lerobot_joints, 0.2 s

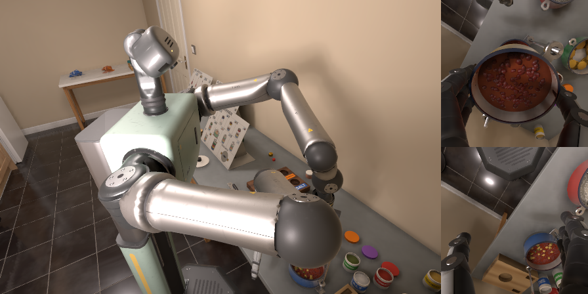R joints 104 22 -121 130 -62 -6 119, 354 -99 931, -1 0 -100, 28 96 0, 126, tips 0 -76 145, 23 74 147, 0 74 147, -23 74 146. L joints 107 -3 -115 83 -66 20 64, 517 -64 998, 0 0 -100, 39 92 0, 115, tips 0 67 145, 23 -61 147, 0 -65 147, -23 -61 147. Torso joints 799. Base. Camera 336 -572 1665, -16 82 -55, 99 14 -7
{"right_j1.pos": 103.9, "right_j2.pos": 22.3, "right_j3.pos": -121.1, "right_j4.pos": 129.9, "right_j5.pos": -61.8, "right_j6.pos": -5.6, "right_j7.pos": 118.9, "right_grip.pos": 100, "right_thumb_x.pos": 0.0, "right_thumb_y.pos": -75.9, "right_thumb_z.pos": 144.7, "right_index_x.pos": 23.0, "right_index_y.pos": 73.6, "right_index_z.pos": 146.8, "right_middle_x.pos": 0.0, "right_middle_y.pos": 74.0, "right_middle_z.pos": 146.6, "right_ring_x.pos": -23.0, "right_ring_y.pos": 73.6, "right_ring_z.pos": 146.5, "left_j1.pos": 107.3, "left_j2.pos": -3.2, "left_j3.pos": -115.2, "left_j4.pos": 83.3, "left_j5.pos": -65.8, "left_j6.pos": 20.1, "left_j7.pos": 64.2, "left_grip.pos": 91, "left_thumb_x.pos": 0.0, "left_thumb_y.pos": 67.1, "left_thumb_z.pos": 145.0, "left_index_x.pos": 23.0, "left_index_y.pos": -60.7, "left_index_z.pos": 146.5, "left_middle_x.pos": 0.0, "left_middle_y.pos": -65.4, "left_middle_z.pos": 146.8, "left_ring_x.pos": -23.0, "left_ring_y.pos": -61.4, "left_ring_z.pos": 146.9, "t1.pos": 798.8, "forward.pos": 0.0, "left.pos": 0.0, "turn_left.pos": 0.0}

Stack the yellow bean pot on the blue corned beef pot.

{"right_j1.pos": 103.9, "right_j2.pos": 22.3, "right_j3.pos": -121.1, "right_j4.pos": 130.0, "right_j5.pos": -61.9, "right_j6.pos": -5.6, "right_j7.pos": 118.9, "right_grip.pos": 100, "right_thumb_x.pos": 0.0, "right_thumb_y.pos": -76.1, "right_thumb_z.pos": 144.6, "right_index_x.pos": 23.0, "right_index_y.pos": 73.9, "right_index_z.pos": 146.7, "right_middle_x.pos": 0.0, "right_middle_y.pos": 74.0, "right_middle_z.pos": 146.6, "right_ring_x.pos": -23.0, "right_ring_y.pos": 73.7, "right_ring_z.pos": 146.4, "left_j1.pos": 104.8, "left_j2.pos": -4.1, "left_j3.pos": -117.6, "left_j4.pos": 82.4, "left_j5.pos": -63.3, "left_j6.pos": 18.1, "left_j7.pos": 64.5, "left_grip.pos": 79, "left_thumb_x.pos": 0.0, "left_thumb_y.pos": 29.4, "left_thumb_z.pos": 146.8, "left_index_x.pos": 23.0, "left_index_y.pos": -41.6, "left_index_z.pos": 147.7, "left_middle_x.pos": 0.0, "left_middle_y.pos": -41.4, "left_middle_z.pos": 149.8, "left_ring_x.pos": -23.0, "left_ring_y.pos": -35.5, "left_ring_z.pos": 148.8, "t1.pos": 798.7, "forward.pos": 0.0, "left.pos": 0.0, "turn_left.pos": 0.0}
